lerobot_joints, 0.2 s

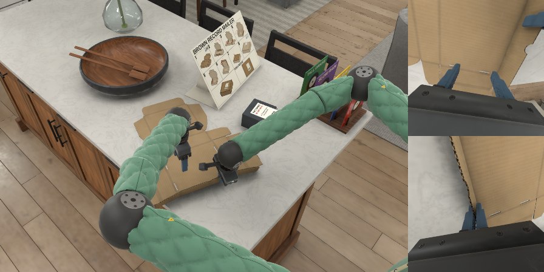R joints 90 17 -106 99 70 -76 9, 767 95 952, 27 -6 -96, 94 -19 28, 4. L joints 103 34 -119 87 102 -69 -54, 887 196 1009, 1 0 -100, -98 20 -1, 71. Torso joints 759. Base. Camera 141 614 2049, 56 -39 -73, -58 -82 0
{"right_j1.pos": 89.9, "right_j2.pos": 16.9, "right_j3.pos": -105.9, "right_j4.pos": 99.0, "right_j5.pos": 69.8, "right_j6.pos": -76.4, "right_j7.pos": 8.7, "right_grip.pos": 4, "left_j1.pos": 102.6, "left_j2.pos": 34.1, "left_j3.pos": -118.5, "left_j4.pos": 86.8, "left_j5.pos": 101.6, "left_j6.pos": -69.0, "left_j7.pos": -53.7, "left_grip.pos": 64, "t1.pos": 759.2, "forward.pos": 0.0, "left.pos": 0.0, "turn_left.pos": 0.0}

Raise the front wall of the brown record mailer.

{"right_j1.pos": 89.8, "right_j2.pos": 16.9, "right_j3.pos": -105.9, "right_j4.pos": 99.0, "right_j5.pos": 69.8, "right_j6.pos": -76.2, "right_j7.pos": 8.7, "right_grip.pos": 0, "left_j1.pos": 104.7, "left_j2.pos": 39.0, "left_j3.pos": -120.4, "left_j4.pos": 94.0, "left_j5.pos": 99.9, "left_j6.pos": -68.7, "left_j7.pos": -51.6, "left_grip.pos": 28, "t1.pos": 760.1, "forward.pos": 0.0, "left.pos": 0.0, "turn_left.pos": 0.0}
